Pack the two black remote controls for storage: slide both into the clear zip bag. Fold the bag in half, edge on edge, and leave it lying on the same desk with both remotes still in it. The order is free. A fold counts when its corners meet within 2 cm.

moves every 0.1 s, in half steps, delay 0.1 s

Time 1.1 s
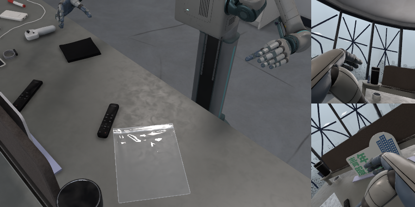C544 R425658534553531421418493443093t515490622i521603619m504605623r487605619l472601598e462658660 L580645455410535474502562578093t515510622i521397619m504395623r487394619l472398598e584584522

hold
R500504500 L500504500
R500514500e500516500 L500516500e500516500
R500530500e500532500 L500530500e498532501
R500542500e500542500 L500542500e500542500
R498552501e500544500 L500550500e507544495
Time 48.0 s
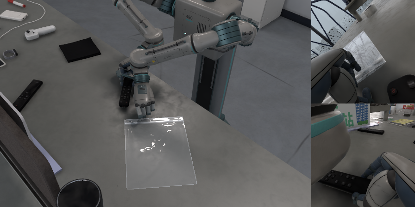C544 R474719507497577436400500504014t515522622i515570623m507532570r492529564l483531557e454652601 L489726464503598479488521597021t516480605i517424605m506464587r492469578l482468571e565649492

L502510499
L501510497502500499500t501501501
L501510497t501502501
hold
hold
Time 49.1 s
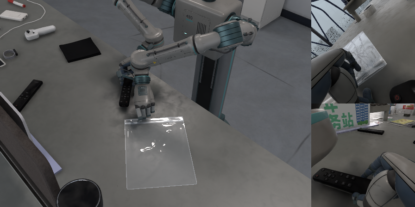C544 R475719507497577436400500504014t515522622i515570623m507532570r492529564l483531557e454652601 L489725461502598480489520597023t517482606i517424605m506464587r492469578l482468571e566649491

L503508480
L503508481
L502508484
L502508484t501500500
L503508486
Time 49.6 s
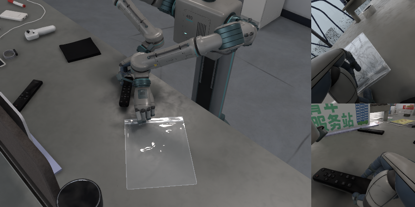C544 R475719507497577436400500504014t515522622i515570623m507532570r492529564l483531557e454652601 L489725457502598480490520597023t517482606i517424605m506464587r492469578l482468571e567650490

L503508486t500499500
L503508486
L504508488497500499500
L504506488
L502504488496500500500
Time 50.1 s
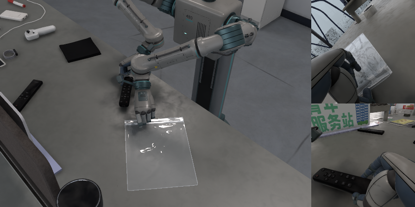C544 R474719507497577436400500504014t515522622i515570623m507532570r492529564l483531557e454652601 L490725454502598480490520597022t517481606i517424605m506464587r492469578l482468571e568651490

L502502488493500498500
L503498490491502499500
L503496490491500499500t499500500
L503494490493500498500
L501490491493500498500
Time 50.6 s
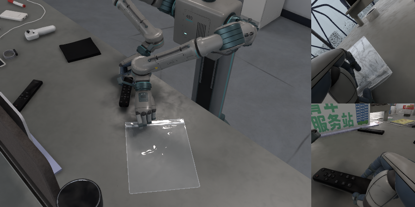C544 R474719507497577436400500504014t515522622i515570623m507532570r492529564l483531557e454652601 L490724451503596474490526596022t516481606i517424605m506464587r492469578l482468571e567650490

L500488489494500500500
L500486489496500500500
L502486488496500500500
L501486491496500500500
L501486491496500500500
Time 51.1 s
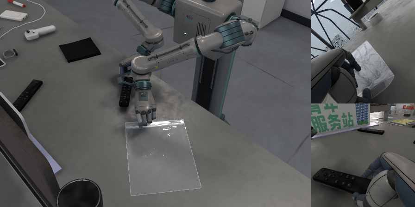C544 R474719507497577436400500504014t515522622i515570623m507532570r492529564l483531557e454652601 L490721448503595469490531595022t516481606i517424605m506464587r492469578l482468571e567648491

L500488489
L502488488497500499500e506502498
L503488490496500500500
L502490493
L500492496
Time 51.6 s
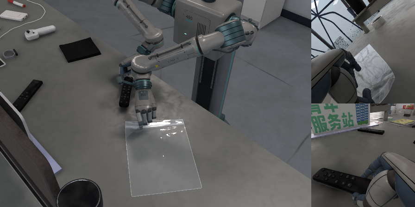C544 R474719507497577436400500504014t515522622i515570623m507532570r492529564l483531557e454652601 L491718446503594466491534594022t516481606i517424605m506464587r492469578l482468571e568648491

L500496496
hold
L500500500
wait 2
Rt503535486
hold
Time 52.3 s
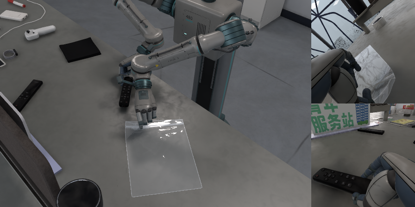C544 R474719507497577436400500504014t515522622i515570623m507532570r492529564l483531557e454652601 L491717445503594466490534594022t516481606i517424605m506464587r492469578l482468571e568648491

L503498501
L503496503
hold
hold
hold
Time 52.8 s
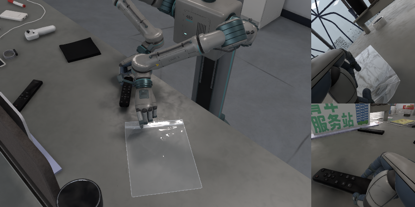C544 R474719507497577436400500504014t514522622i515570623m507532570r492529564l483531557e454652601 L491716445503594466490534594022t516481606i517424605m506464587r492469578l482468571e569647491

hold
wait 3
L497502503
L495504509503498501500
L491508514507496502500
L487512520511494500500
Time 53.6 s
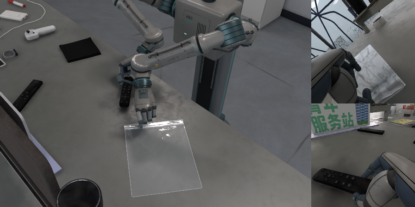C544 R474719507497577436400500504014t514522622i515570623m507532570r492529564l483531557e454652601 L490717447503595469489532594022t516481606i517424605m506464587r492469578l482468571e567648491

L487518520513494501500
L488522518513496501500
L494522511512498502500
L497522508510498503500
L500520500507498502500
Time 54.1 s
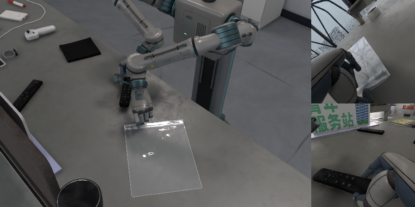C544 R474719507497577436400500504014t514522622i515570623m507532570r492529564l483531557e454652601 L487723452503598479485521597022t516481606i517424605m506464587r492469578l482468571e565651491

L500516496504500500500
L502512493
L501508491
L502504488
L502504484t501500500
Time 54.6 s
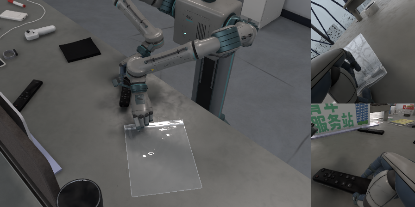C544 R474719507497577436400500504014t514522622i515570623m507532570r492529564l483531557e454652601 L488726450503598481485519597022t516481606i517424605m506464587r492469578l482468571e565653490

L503504481
L504504483
L503504486
L503504486
L502504488
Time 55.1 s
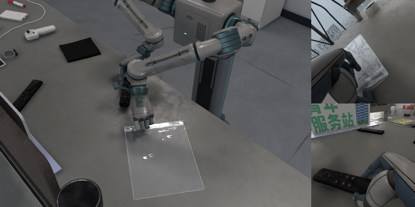C544 R474719507497577436400500504014t514522622i515570623m507532570r492529564l483531557e454652601 L488726446503598482485519597022t516481606i517424605m506464587r492469578l482468571e566654489

L502504493
hold
hold
R494500491501496502500
R487498484501490502500
R477498470502484499500
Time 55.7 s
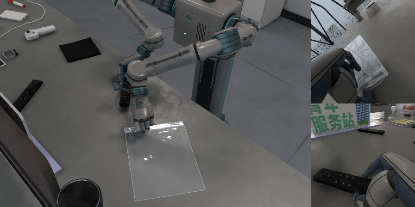C544 R474719506498577436400499502014t514522622i515570623m507532570r492529564l483531557e454653602 L488726445503598482485519597022t517481606i517424605m506464587r492469578l482468571e566654489

R470496458502478499500
R463496444503470501500
R456494438503464501500
R452494433503462501500
R452494433503462501500e491528495
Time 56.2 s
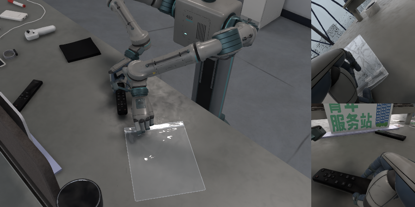C544 R465718493514579440403499476014t514522622i515570623m507532570r492529564l483531557e451658604 L488726445503598482485519597022t517481606i517424605m506464587r492469578l482468571e566654489

R456494432503462501500t505535486
R454496432503462501500
R459494435503464501500
R466494436502466499500
R476496439500468500500
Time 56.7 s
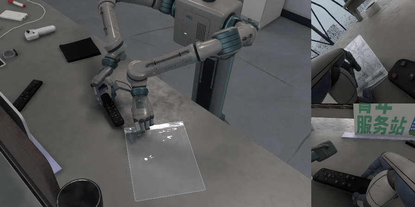C544 R454717475532581452416500445014t515522622i515570623m507532570r492529564l483531557e451662596 L488726445503598481485519597022t516481606i517424605m506464587r492469578l482468571e566654489

R486496443499472503500
R497500449499476503500 Lt500501500
R506500455500480500500
R508504460500482500500
R508506465500486500500
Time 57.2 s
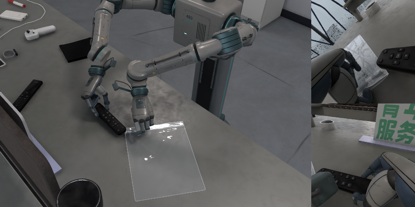C544 R453717462542582461432500427014t515522622i515570623m507532570r492529564l483531557e455669584 L488726445503598482485519597022t516481606i517424605m506464587r492469578l482468571e566654489

R505510474500490500500
R504510483498494501500
R502512493
R499512498500500500500 Lt500501501
R500510500
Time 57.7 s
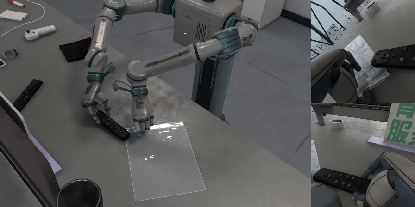C544 R454720457544582464437499422014t515522622i515570623m507532570r492529564l483531557e456672580 L488726445503598482485519597022t516481606i517424605m506464587r492469578l482468571e566654489

R499506498
R499504498
hold
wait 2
R500500500
R501498502
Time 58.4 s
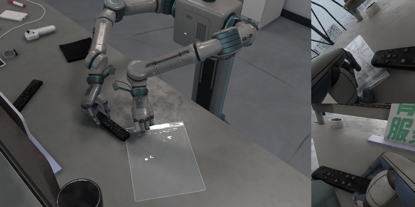C544 R454721457544582464437500422014t515522622i515570623m507532570r492529564l483531557e456673580 L488725445503598482485519597022t516481606i517424605m506464587r492469578l482468571e566654489

hold
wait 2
L501504497
L503502497500498500500t500501500
L505502496500496500500
L504500494497496499500
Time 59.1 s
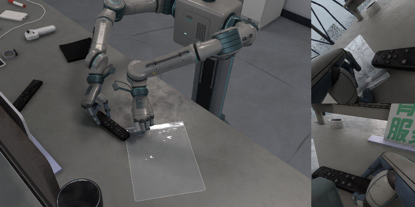C544 R454721457544582464437500422014t515522622i515570623m507532570r492529564l483531557e456673580 L489725445503598482484518597023t517481606i517424605m506464587r492469578l482468571e566654489

L503498492496496500500
L503496492496498500500
L502494493496498500500
L501494491495500498500t500499500
L501494491495500498500
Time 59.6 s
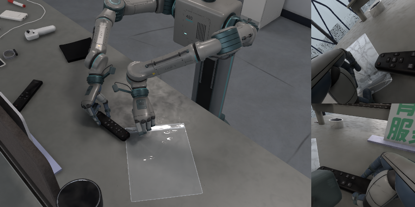C544 R454721457544582464437500422014t515522622i515570623m507532570r492529564l483531557e456673580 L489725443504598479481522596023t517481606i517424605m506464587r492469578l482468571e565654490

L501494491496500500500
L503494490496500500500
L502494488496500500500
L503494490496500500500
L502494493496500500500
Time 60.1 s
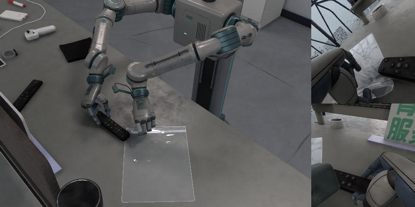C544 R454721457544582464437500422014t515522622i515570623m507532570r492529564l483531557e456673580 L490723440505596474482526595022t517481606i517424605m506464587r492469578l482468571e565653490

L502496495
L500498496497500499500
hold
Rt503534487i507463487
hold
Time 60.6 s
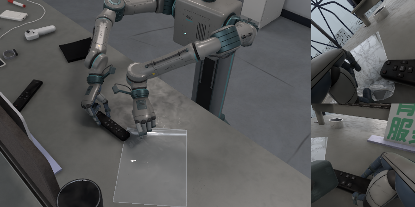C544 R454721457544582464437500422014t515522622i515570623m507532570r492529564l483531557e456673580 L490722439505596472482528594022t517481606i517424605m506464587r492469578l482468571e565653490

hold
L500498500
L499496498
L500492496498500501500
L500490496496500500500
L500490494
L500490494497500499500
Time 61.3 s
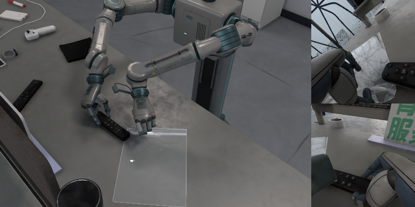C544 R454721457544582464437500422014t515522622i515570623m507532570r492529564l483531557e456673580 L490721438505595471482530594022t517481606i517424605m506464587r492469578l482468571e565653490

L500490496497500499500
L500490496496500500500
L500492496
L501496497497500499500
L499498498
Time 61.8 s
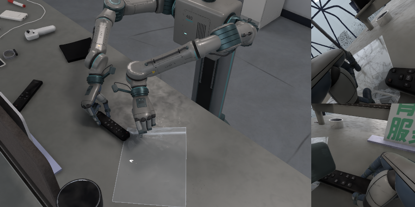C544 R454721457544582464437500422014t515522622i515570623m507532570r492529564l483531557e456673580 L490718436506595468482533593022t517481606i517424605m506464587r492469578l482468571e564652491

hold
hold
hold
R500498500
R500496500
R499494503
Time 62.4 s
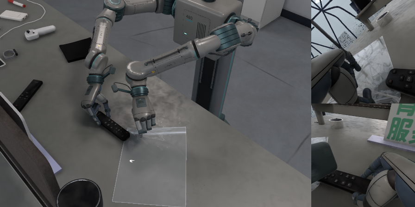C544 R454721457544582464437500422014t515522622i515570623m507532570r492529564l483531557e456673580 L490718436506594467482533593022t517481606i517424605m506464587r492469578l482468571e564652491

R495492504499500498500
R491492510497502497500
R487492516497504497500
R483490522497506497500
R483492528499510496500
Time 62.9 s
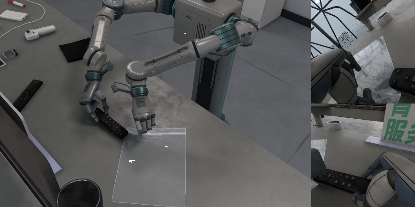C544 R451718460545580461435500424014t515522622i515570623m507532570r492529564l483531557e454672584 L490718436506594467482533593022t517481606i517424605m506464587r492469578l482468571e564652491

R491496538499516498500
R503496546497522499500
R517498554497526499500
R529500557499530498500
R538504558499534498500e494478543
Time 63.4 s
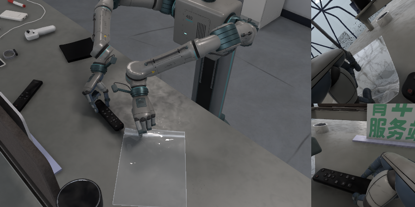C544 R453718473536579451420499440014t514522622i515570623m507532570r492529564l483531557e451663597 L490718436506594467482533593022t517481606i517424605m506464587r492469578l482468571e564652491

R542504557499534498500
R545502549499534498500
R549500543499534498500
R556500532502532499500
R561502523502532499500
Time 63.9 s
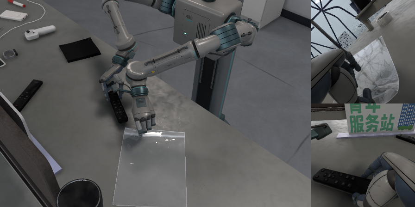C544 R465718485520578441406500467014t514522622i515570623m507532570r492529564l483531557e452658601 L490718436506594467482533593022t517481606i517424605m506464587r492469578l482468571e564652491

R563504518503532501500
R563502514503532501500
R565502511502530499500
R565502513502530499500e540478437
R556502512503526501500
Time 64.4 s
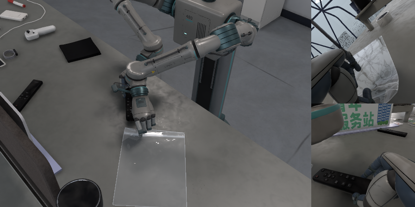C544 R481719489503578438400500495014t514522622i515570623m507532570r492529564l483531557e460650586 L490718436506594467482533593022t517481606i517424605m506464587r492469578l482468571e564652491

R547502509504522500500
R535500506502516499500
R523500504502510499500
R512500502502506499500
hold
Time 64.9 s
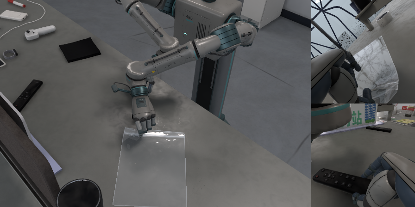C544 R489719491495580440400500509014t514522622i515570623m507532570r492529564l483531557e467647578 L490718436506594467482533593022t517481606i517424605m506464587r492469578l482468571e564652491

hold
R500500500
hold
R501500497
R503502492
R507502486
R510502483
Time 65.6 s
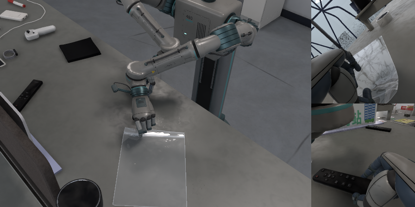C544 R490719489494580440400500509014t514522622i515570623m507532570r492529564l483531557e468648576 L490718436506594467482533593022t517481606i517424605m506464587r492469578l482468571e564652491

R513502480
R514502475
R513504478
R512504480
R507502486498502501500
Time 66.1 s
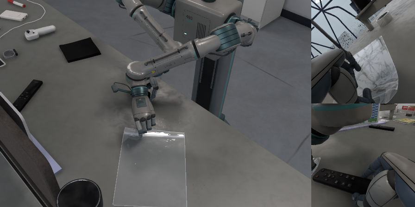C544 R493720484494580440400500509014t514522622i515570623m507532570r492529564l483531557e471649572 L490718436506594467482533593022t517481606i517424605m506464587r492469578l482468571e564652491

R505500491
hold
hold
hold
R500500500e485524500
Re468554500
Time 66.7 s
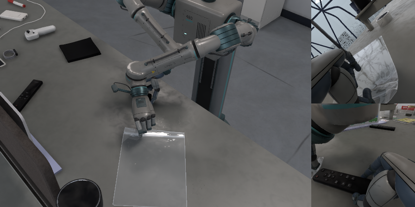C544 R494720482494579439400499509014t514522622i515570623m507532570r492529564l483531557e471651570 L490718436506594467482533593022t517481606i517424605m506464587r492469578l482468571e564652491

Re460574503 L500500500
Re465582503
Re471586503
R500500500500500500500e479586502
R500502500e486580503
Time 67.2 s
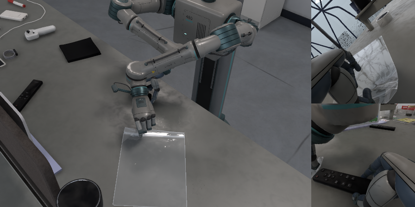C544 R494720482494579440400500509014t514522622i515570623m507532570r492529564l483531557e463673570 L490718436506594467482533593022t517481606i517424605m506464587r492469578l482468571e564651491

Re494580502 Le500504500
Re501582502
Re504580505
Re512582504
Re517578504
